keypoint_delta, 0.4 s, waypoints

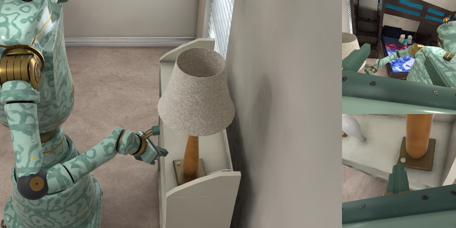R 15 1237 1075, 63 67 38, 51 0 -86, 0. L -87 695 1427, -28 7 -96, -96 -2 28, 110. Camera 1339, 2 70 71, 100 -3 0

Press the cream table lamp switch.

R505504503498502500499502500 L500500500
